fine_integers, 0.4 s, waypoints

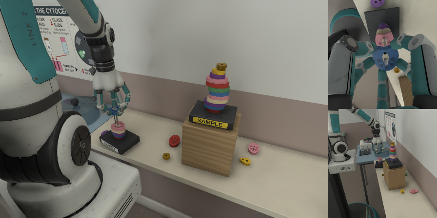R 383 149 164, 1 0 -100, 29 -96 0, 50, tips 0 -29 145, 34 -11 146, 21 28 146, -20 28 145, -21 -7 146. Camera -78 -296 523, 76 40 -51, 45 -89 -3
38310,14878,16358,-31048,-4683,-92,4953,0,-2859,14483,3415,-1089,14583,2095,2828,14579,-2048,2778,14525,-2118,-730,14562

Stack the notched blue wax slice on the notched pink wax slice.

38371,14906,11216,-31050,-4682,-99,3477,0,-2157,14185,1704,-326,13882,1001,1393,13925,-942,1681,13928,-613,-158,13760
